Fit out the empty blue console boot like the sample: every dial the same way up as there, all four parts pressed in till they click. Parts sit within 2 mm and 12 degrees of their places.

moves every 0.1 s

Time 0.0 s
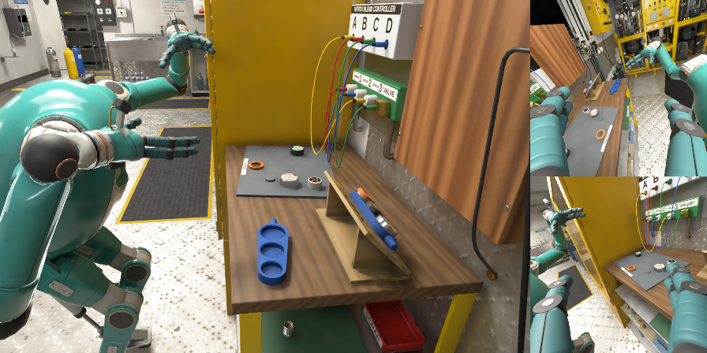C526 R447558416543514589587519455126t500425646i512574647m488574647e388616354 L444532511530526408407531478126t500575645i512426647m488426647e408572611

hold
B500499500
B499497500
B498494500
B498490500
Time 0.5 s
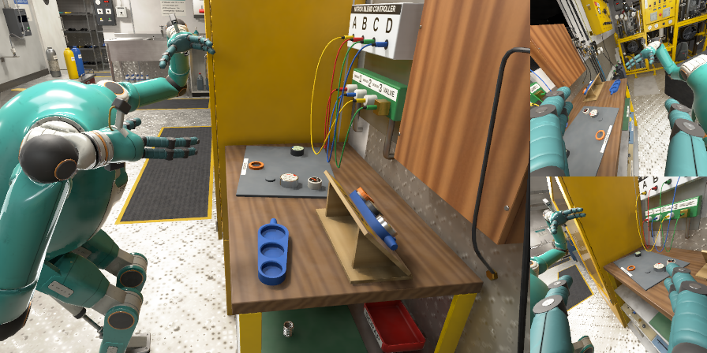C526 R447558415543514589587519455126t500425646i512574647m488574647e388616352 L443532510530526408407531478126t500575645i512426647m488426647e408572610

B497487500
B496485500
B496482500
B495479500
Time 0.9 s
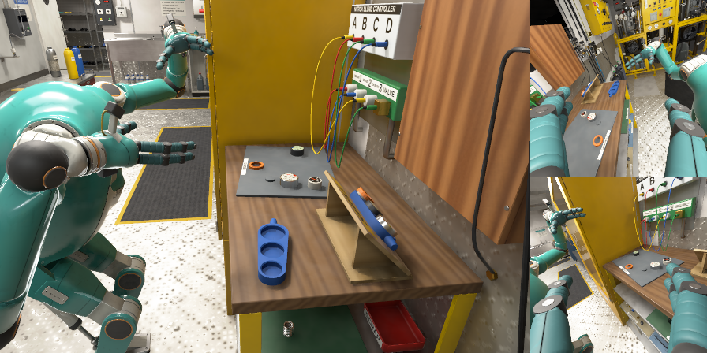C526 R447558408543514589587519455126t500425646i512574647m488574647e388616345 L443532503530526408407531478126t500575645i512426647m488426647e408572603

B494476500
B493474500
B493472500
B493469500
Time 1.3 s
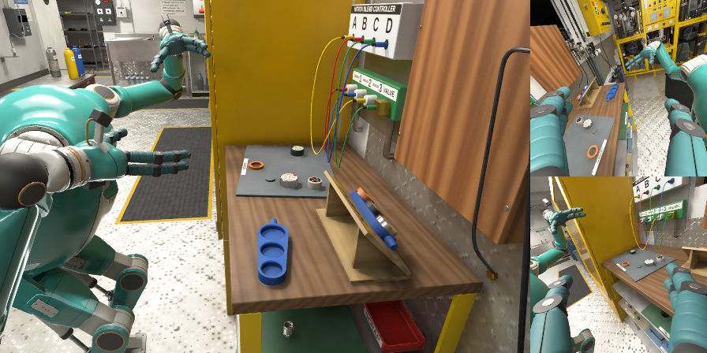C526 R446558396543514589587519455126t500425646i512574647m488574647e387616334 L442532491530526408407531478126t500575645i512426647m488426647e407572592

B493468499
B492466499
B491465500
B491463500
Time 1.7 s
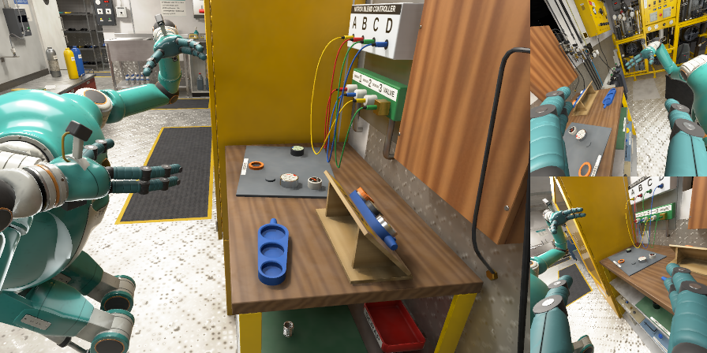C526 R445558381543514589587519455126t500425646i512574647m488574647e386616318 L442532476530526408407531478126t500575645i512426647m488426647e407572576

B491462500
B491462500
B491462500
B490461500
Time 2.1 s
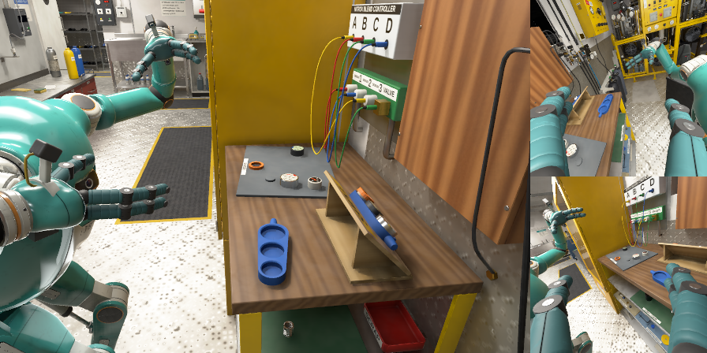C526 R445558363543514589587519455126t500425646i512574647m488574647e385616301 L441532458530526408407531479126t500575645i512426647m488426647e406572559

B490461500
B491462500
B491463499
B491464499
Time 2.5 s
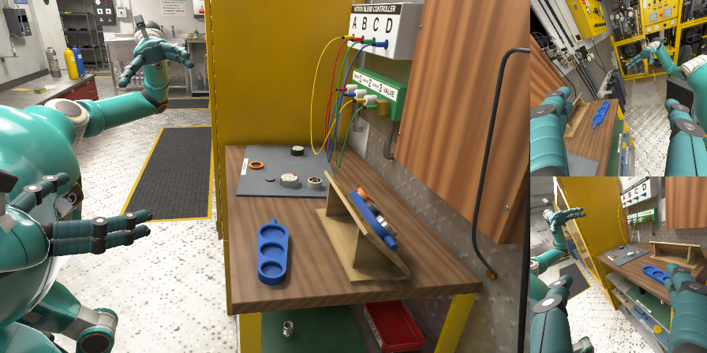C526 R444558347543514589587519455126t500425646i512574647m488574647e384616283 L440532443530526408407531479126t500575645i512426647m488426647e405572541

B491464500
B492465500
B492467500
B492469500
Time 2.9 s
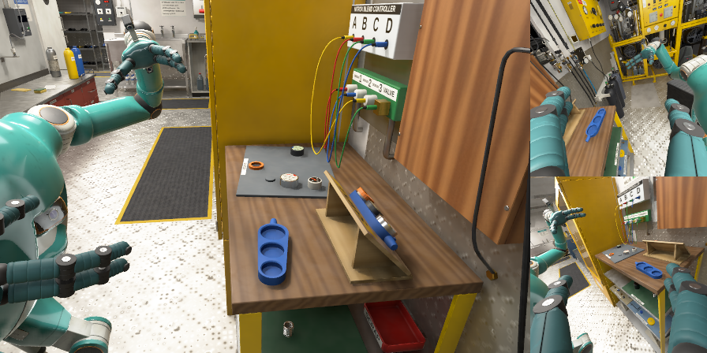C526 R443558329543514589587519455126t500425646i512574647m488574647e383616268 L439532424530526408407531479126t500575645i512426647m488426647e404572525

B493471500
B494473500
B494476500
B495478500
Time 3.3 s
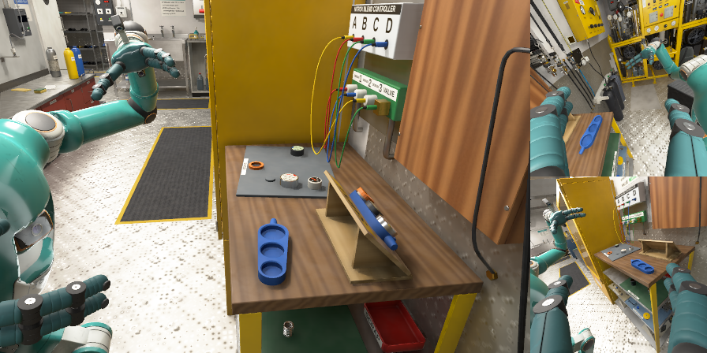C526 R442558317543514589587519455126t500425646i512574647m488574647e382616255 L439532412530526408407531479126t500575645i512426647m488426647e404572513

B495481500
B496483500
B497486500
B498490500
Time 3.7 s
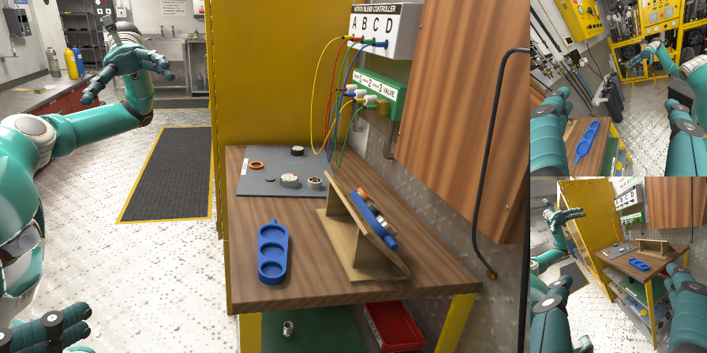C526 R441558309543514589587519455126t500425646i512574647m488574647e382616247 L438532404530526408407531479126t500575645i512426647m488426647e403572505

B498493500
B499496500
B501499498
B509502490
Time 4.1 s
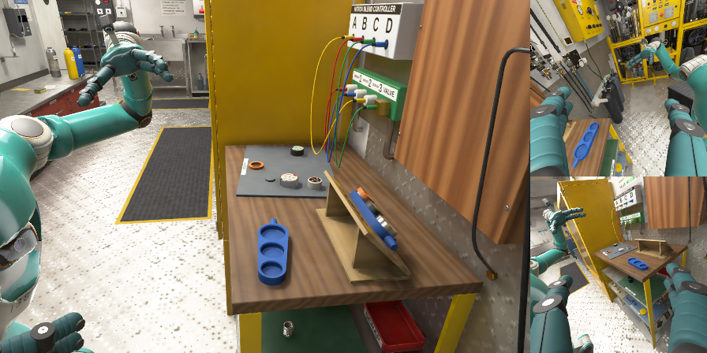C526 R441558307543514589587519455126t500425646i512574647m488574647e382616245 L438532402530526408407531479126t500575645i512426647m488426647e404572503

B523506477
B537509463
B547512452
B554513446
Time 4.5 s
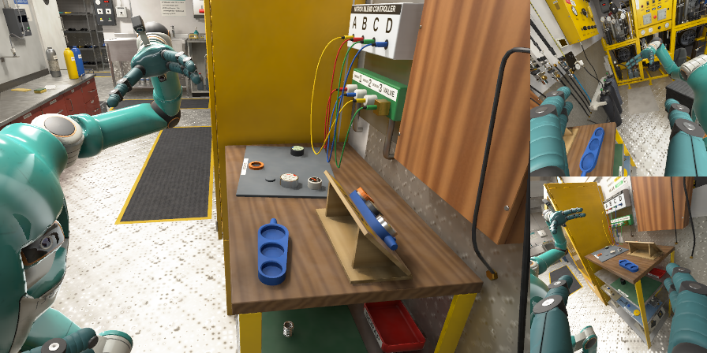C526 R448558304552514584582519446126t500425646i512574647m488574647e382616249 L455532399520526406406531488126t500575645i512426647m488426647e431572503

B556513444
B554512445
B549511450
B539510460
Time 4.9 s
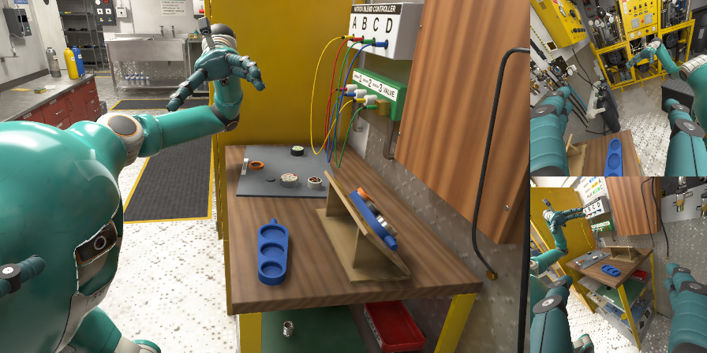C526 R459558298565514574572519433126t500425646i512574647m488574647e384616254 L481532391504526404405531504126t500575645i512426647m488426647e474572497

B526507472
B512503487
hold
hold
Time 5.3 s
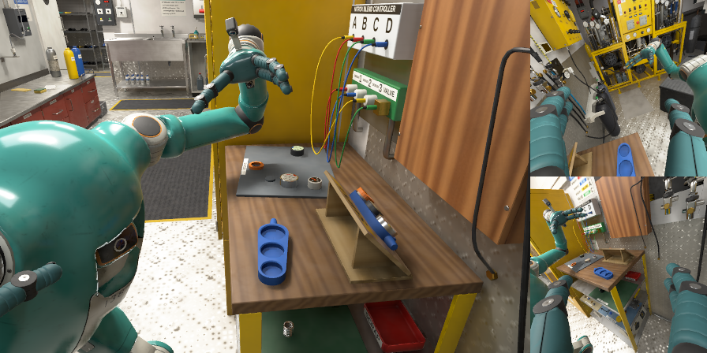C526 R462558296569514571568519429126t500425646i512574647m488574647e385616256 L489532387499526404405531510126t500575645i512426647m488426647e488572493

hold
hold
hold
hold
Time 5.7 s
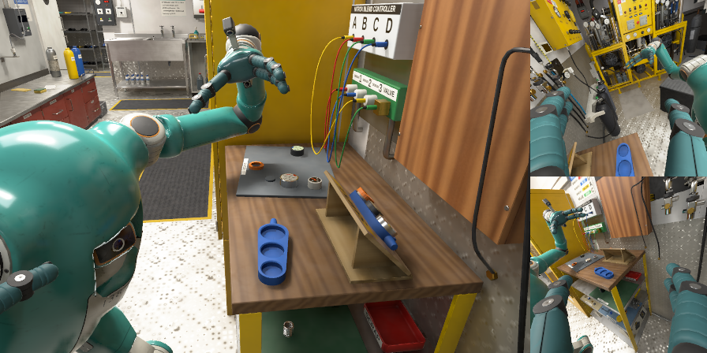C526 R461558296569514571568519430126t500425646i512574647m488574647e385616256 L488532387499526404405531509126t500575645i512426647m488426647e487572493

hold
R500499500 L500499500
R500494500e509499501 L499493500e502497496
R499485500500500499500e516495502 L498485500500500499500e503491493
R499478500e517488502 L498478500e502485493
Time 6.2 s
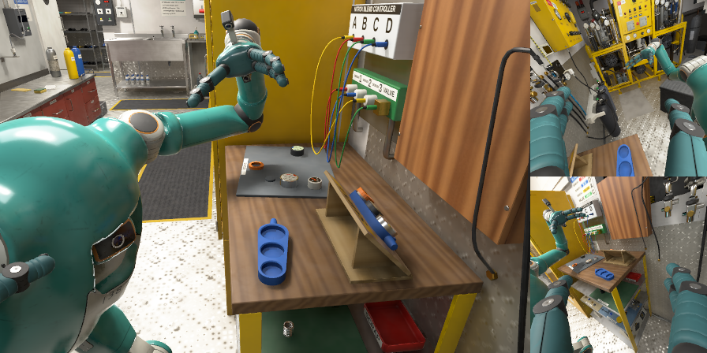C526 R461554296569513571569518430126t500425646i512574647m488574647e389614256 L488528387499526403406532509126t500575645i512426647m488426647e488570492

R499474500e515481500 L498473500e502480493
R499472500500500500500e513479500 L499472501500500499500e500477494
R499475500500500499500e509480501 L500476500e497479496
R499478501e507481502 L499478500e496480496
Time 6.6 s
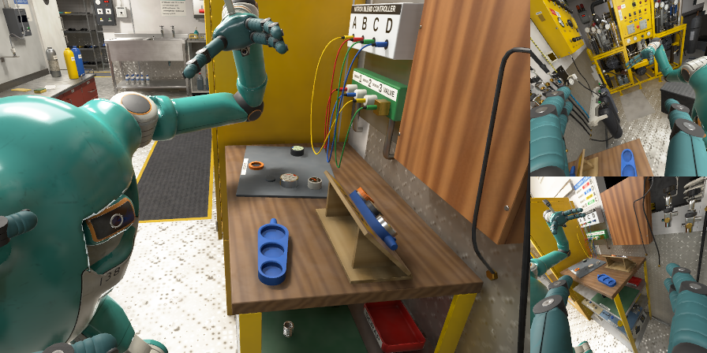C526 R460542296569512571569518430126t500425646i512574647m488574647e395606256 L487516387499526403406533509126t500575645i512426647m488426647e488561489

R499481501e505483504 L499481500e495483497
R500481500e504482505 L500481500e493483497
R501482500e504482506 L501482500e492484497
R502487500500500501500e502485508 L503488500500500501500e490488497
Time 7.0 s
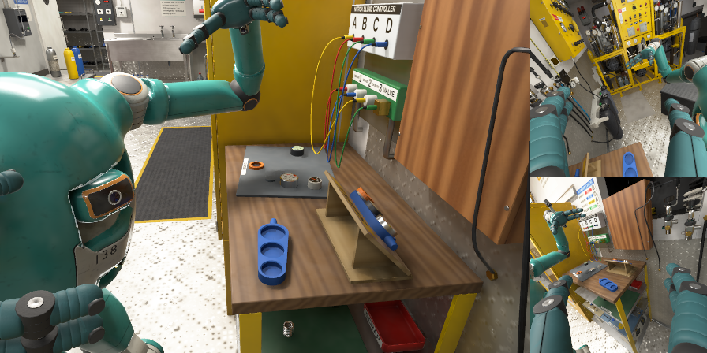C526 R460534296569512571569517430126t500425646i512574647m488574647e397598258 L487509387499526403406533509126t500575645i512426647m488426647e485553487

R503496499500500502500e500491508 L505497500500500502500e491496498
R503502499e500498505 L505502500e496501498
R502502500500501501500e500500501 Le501502498
R500499500
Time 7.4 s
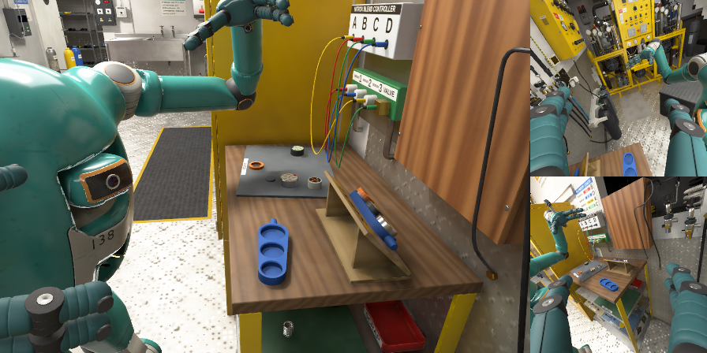C526 R462533296569514571568519430126t500425646i512574647m488574647e397596260 L489508387499526403405531510126t500575645i512426647m488426647e483553487

L498497500
hold
hold
hold
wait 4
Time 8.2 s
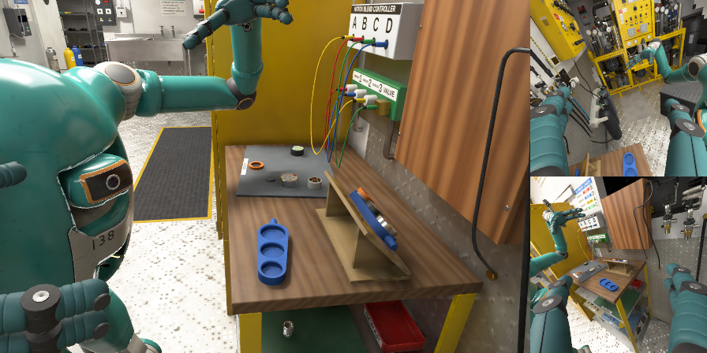C526 R461533296569514571568519429126t500425646i512574647m488574647e397596260 L488507387499526403406531509126t500575645i512426647m488426647e483553487

L505503501504497505500
L511506502508494511500
L516508503511491515500
L520510504514488518500
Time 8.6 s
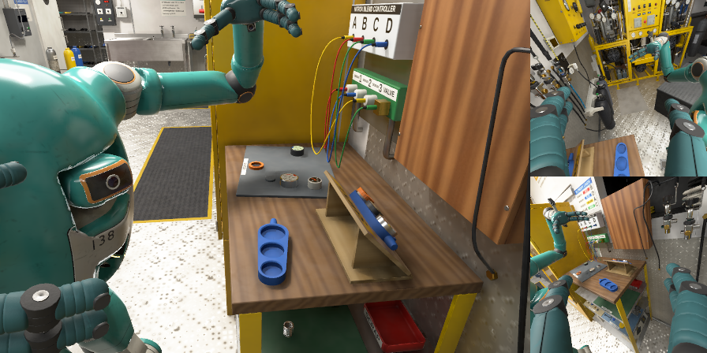C526 R461533296569514571568519429126t500425646i512574647m488574647e397596260 L493510388502536407402517504126t500575645i512426647m488426647e483547488

L522510504514485519500
L523509503514483518500
L523509503513482517500
L522509502513481517500
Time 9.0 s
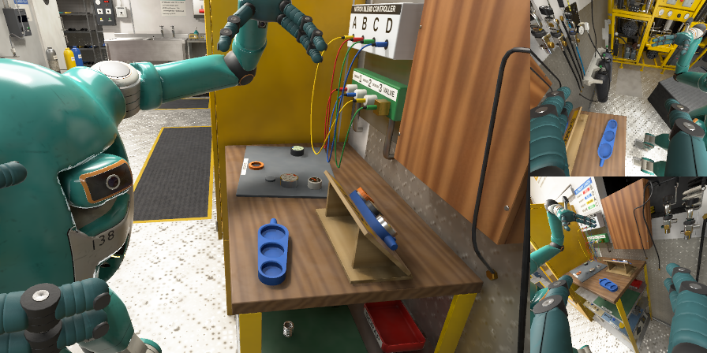C526 R461533296569514571568519429126t500425646i512574647m488574647e397596260 L503515389511558419402491481126t500575645i512426647m488426647e483535487

L523509502512479516500
L523509502512478514500
L523510502511477512500
L523510502510476511500
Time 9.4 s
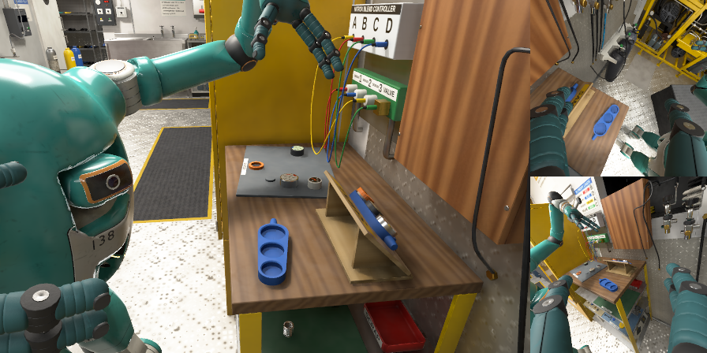C526 R461533296569514571568519429126t500425646i512574647m488574647e397596260 L514520390520575437418477447126t500575645i512426647m488426647e485525482

L522511503509475510500
L522512504509474508500
L522515504509474506500
L522517505508474505500
